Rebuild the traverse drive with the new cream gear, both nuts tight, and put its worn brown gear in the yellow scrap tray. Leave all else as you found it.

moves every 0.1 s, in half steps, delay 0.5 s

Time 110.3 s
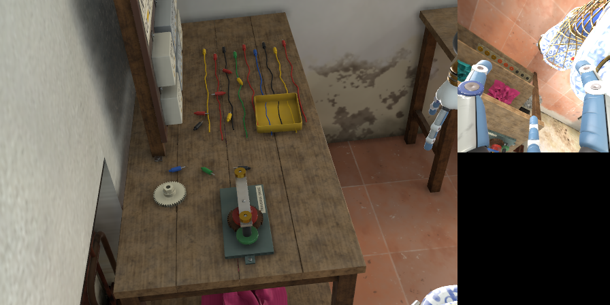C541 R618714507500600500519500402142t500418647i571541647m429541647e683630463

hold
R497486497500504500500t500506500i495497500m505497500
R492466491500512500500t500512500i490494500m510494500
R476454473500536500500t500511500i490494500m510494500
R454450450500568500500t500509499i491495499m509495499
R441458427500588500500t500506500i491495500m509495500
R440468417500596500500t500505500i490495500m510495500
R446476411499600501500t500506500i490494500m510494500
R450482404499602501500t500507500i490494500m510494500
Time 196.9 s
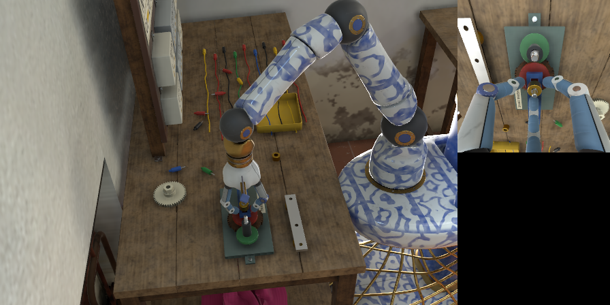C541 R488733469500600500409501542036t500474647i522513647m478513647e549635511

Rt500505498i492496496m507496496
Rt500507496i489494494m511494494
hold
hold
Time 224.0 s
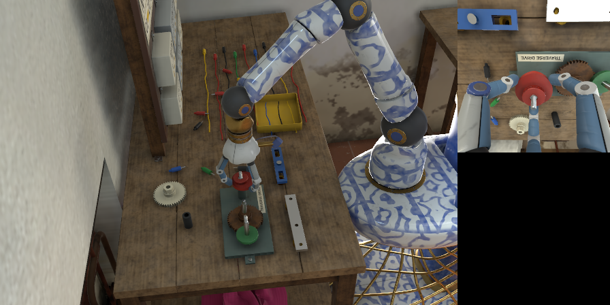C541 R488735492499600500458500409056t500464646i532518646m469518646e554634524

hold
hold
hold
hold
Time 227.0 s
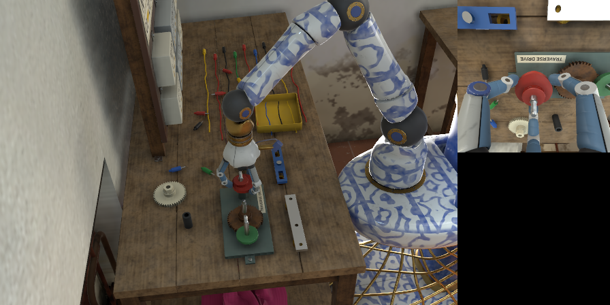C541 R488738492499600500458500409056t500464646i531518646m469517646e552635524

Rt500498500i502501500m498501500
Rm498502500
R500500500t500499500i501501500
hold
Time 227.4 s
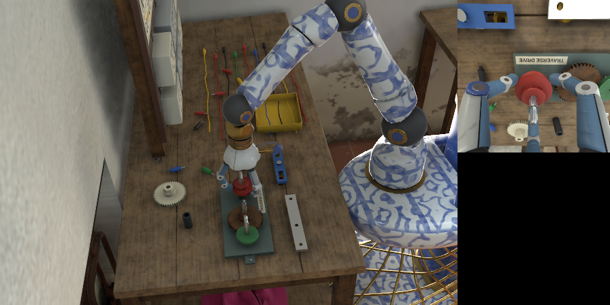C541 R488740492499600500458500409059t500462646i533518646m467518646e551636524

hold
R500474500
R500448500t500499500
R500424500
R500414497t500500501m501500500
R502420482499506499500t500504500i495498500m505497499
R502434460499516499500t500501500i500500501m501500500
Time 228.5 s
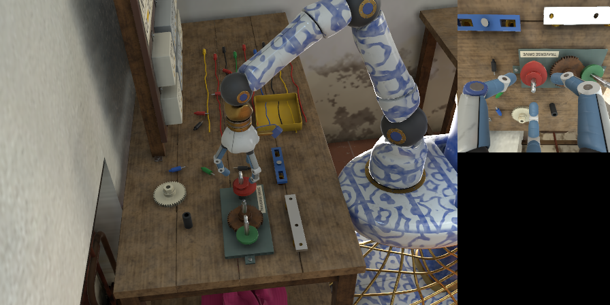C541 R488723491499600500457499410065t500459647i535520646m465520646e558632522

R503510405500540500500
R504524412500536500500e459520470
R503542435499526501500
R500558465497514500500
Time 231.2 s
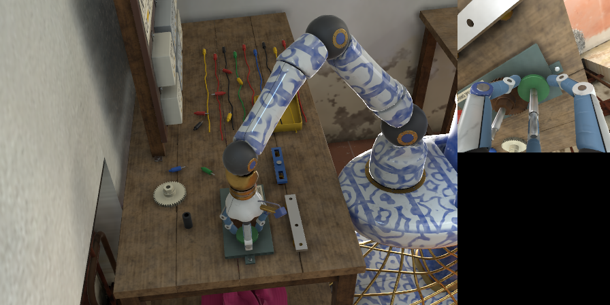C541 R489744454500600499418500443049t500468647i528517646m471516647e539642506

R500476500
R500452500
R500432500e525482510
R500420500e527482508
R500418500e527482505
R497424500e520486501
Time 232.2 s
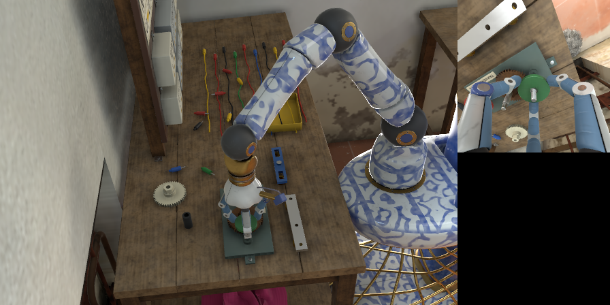C541 R489730454500600499418499443048t500468646i528516646m472516646e545638508

R400550491499500499500i486493495
R400560491
R407570493
R421576494
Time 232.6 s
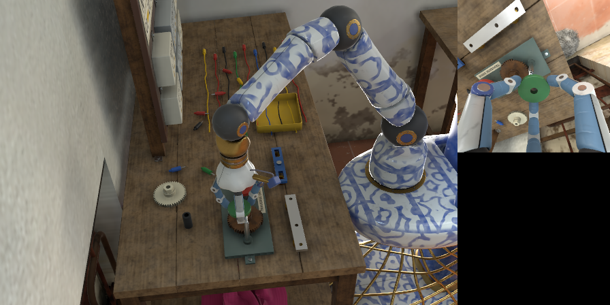C541 R485719454500600499418500443048t500469646i528516646m472516646e544638507

R444580495
R469578496
R487556498
R497536500t500508498i489495497m511494497
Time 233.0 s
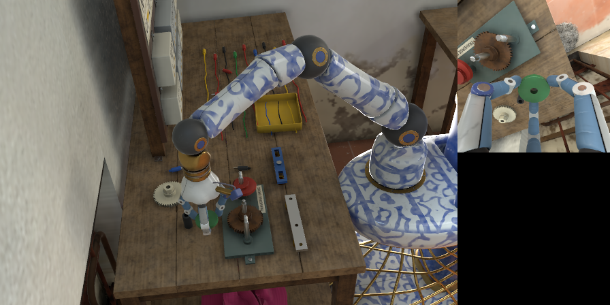C541 R464727452502600499418501443048t500469646i528517646m472516646e527654502

R500516500t500503499i496498499m504498499
R500504500t500499500i501500500m499500500
Rt500499500i501500500m499501500
Rt500498500i501501500m499501500
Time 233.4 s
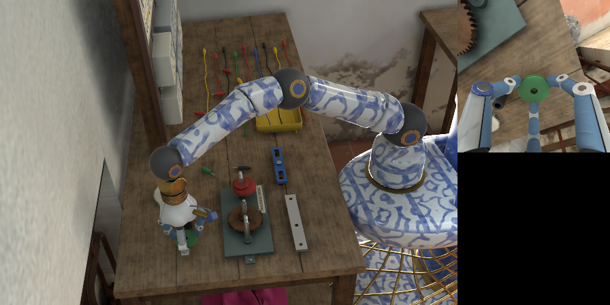C541 R452744451502600499418501443048t500469646i528517646m472516646e517668497

Rt500498500i502501500m498501500
Rt500497500i502502500m498501500
Ri502501500m498501500
hold
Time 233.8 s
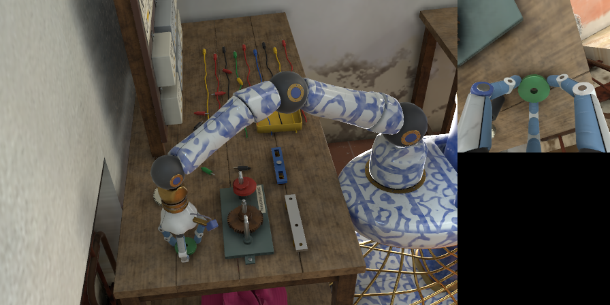C541 R451749451501600499418500443050t500468646i529517646m471517647e517670497

Rt500499500
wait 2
R500476500
R504448502500502500500t500503500i498498500m503498500
R518426508500514500500t500508500i493495500m508495500e519462515
R536418519500528500500t500501500i498499500m502499500
R555422531501546499500t500505499i493496498m507496498
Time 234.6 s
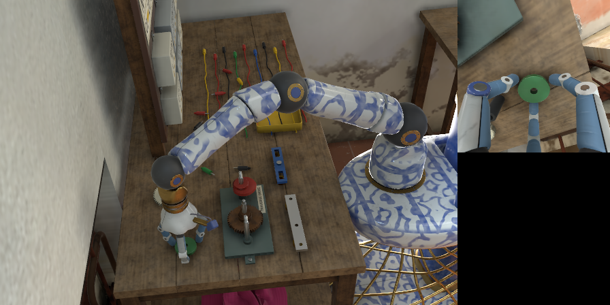C541 R451749451501600498418500443058t500463647i532519647m468519647e517670497

R569434534501556499500t500504500i497498500m504498500
R576446536501562499500i496498500
R579456539501564499500t500504501i497498501m502499501
R580466540501564499500t500503499i496498499m504497499
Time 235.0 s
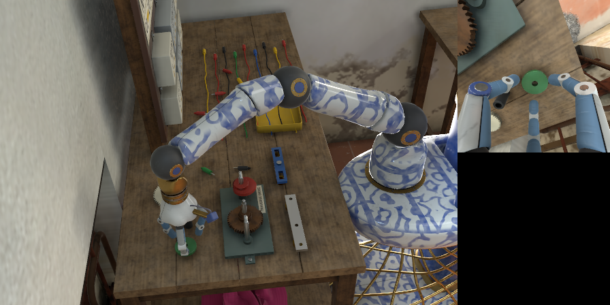C541 R453740452501600498416500446052t500466647i530517647m471517647e519665498

R576476539501562499500t500507498i491495497m510494496
R575492537501562499500t500501500i499500500m500499500
R565512533499554499500t500499501i502501501m497502501
R542538522499536499500m495503502
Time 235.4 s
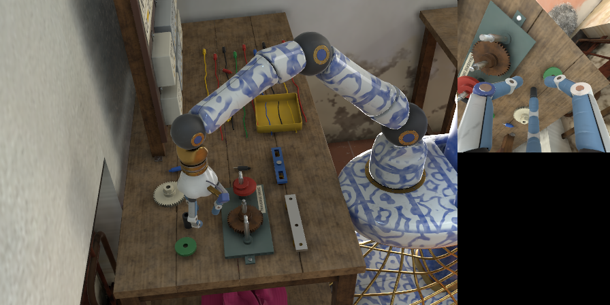C541 R466725458500600499402500481041t500471646i525514646m476514647e532648505

R519560509501516499500
R504572502501504499500
R501568501
R501554501
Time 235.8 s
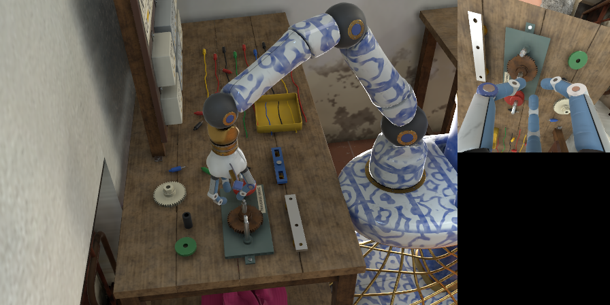C541 R482720467499600500404500527028t500477645i519511645m482510645e550635507

R500536500t500503500i498499500m502499500
R500518500t500508500i493496500m507496500
Rt500502500i499499500m502499500
Rt500505498i494496498m507496497
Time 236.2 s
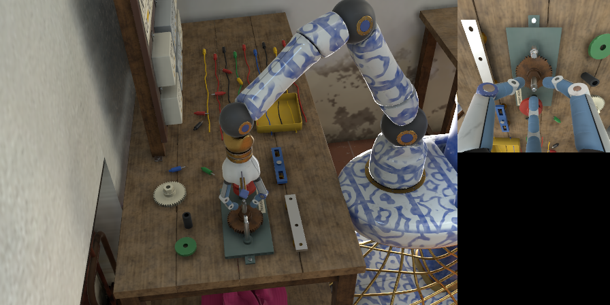C541 R488731469500600500410500543035t500474647i522513646m478513647e552634507

Rt500504500i497498500m503498500
Rm503498500
Rt500499501i501501501m499501501
Rt500502498i495498497m505498497
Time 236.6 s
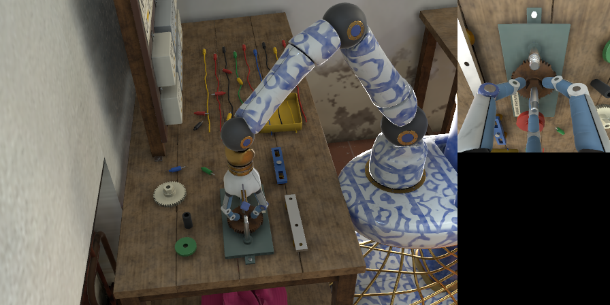C541 R488740470500600500409500542031t500477647i521512646m480512647e548636507

Rt500507496i490494495m510495495
Rt500510495i487493493m512493493
Rt500508496i489493494
Rt500508496i489494494m511494494
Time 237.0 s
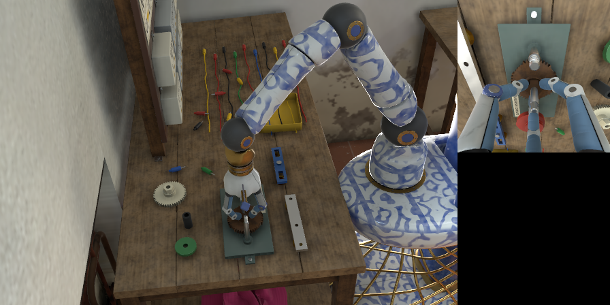C541 R488740469500600500409500542022t500482647i517510646m484509646e548636507

hold
hold
R500476500e507496507
R500450500
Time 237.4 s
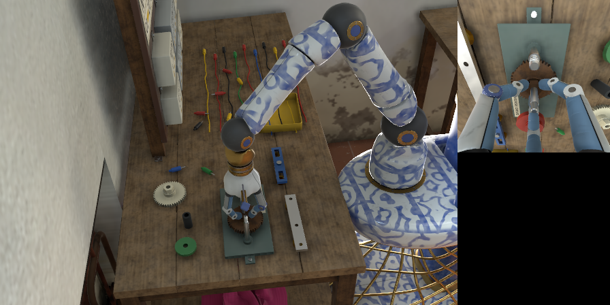C541 R488740470500600500409500542019t500482646i516509645m485508645e548636507

R500432500
R501424499
R501420499
R501420504
R505428526
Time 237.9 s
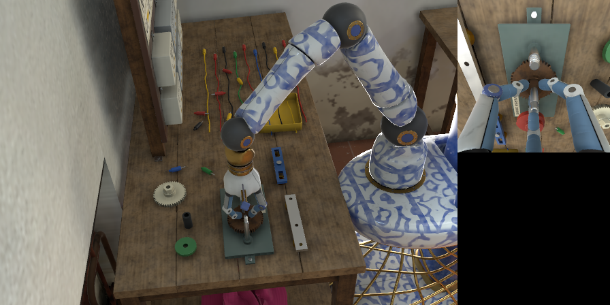C541 R488738469500600500409500542019t500482645i516509645m485508645e549636508

R512440551
R521458579
R524474597
R526486606
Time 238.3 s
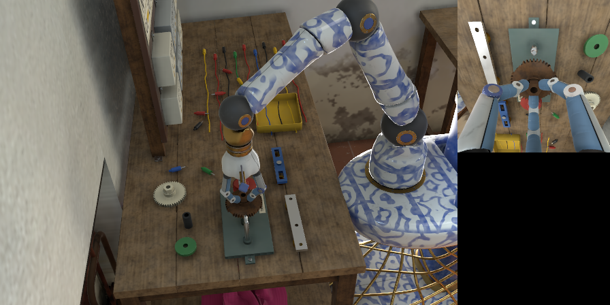C541 R488723469500600499409500542019t500482645i516509645m485508645e555632508

R528494610
R526500609
R526504609
R526506609
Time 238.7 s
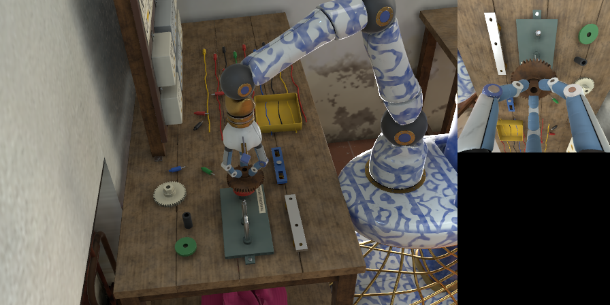C541 R491710480499600499409500542019t500482645i516509645m485508645e565628509

R525510607
R525512607
R525514607
R526518606
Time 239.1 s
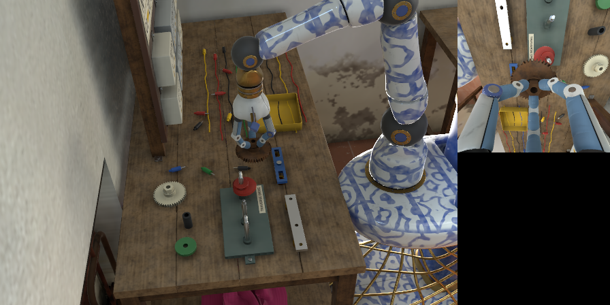C541 R496708503499600499409500542019t500482645i516509645m485508645e575626511

R526520606501500499500
R526522609
R525524607
R525530604
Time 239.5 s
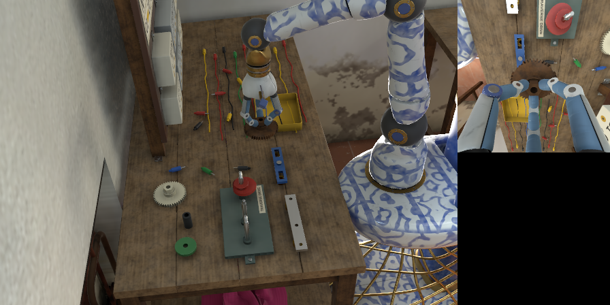C541 R502710526499600499409500542019t500482645i516509645m485508645e579625512

R525534602
R523542599e479514551
R522548589
R514548563
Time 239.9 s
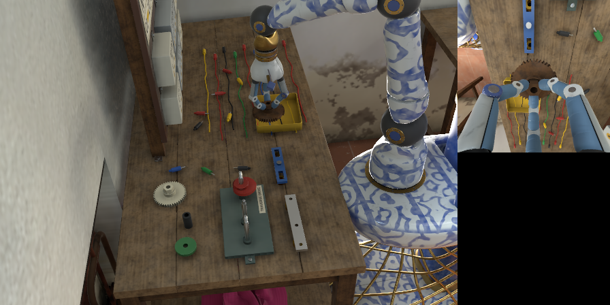C541 R507715549500600499409500542019t500482645i516509645m485508645e577626517

R506538533
R502522511
hold
hold
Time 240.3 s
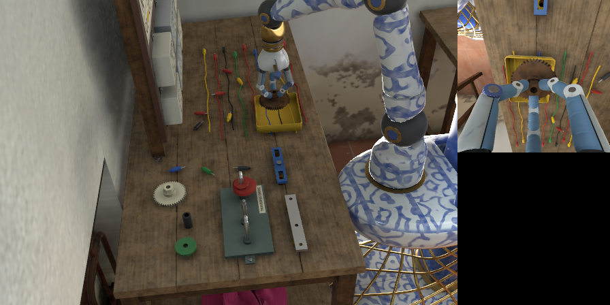C541 R512722571500600499409501542019t500482645i516509645m485508645e572628526

R500498500
R499502501
R497516508
R495532513
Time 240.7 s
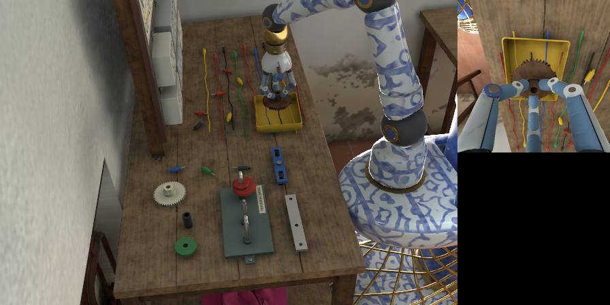C541 R515731580500600499409500542019t500482645i516509645m485508645e569631533

R497546511
R500548503
R500542500
R500530500t500506497i492495496m508495496
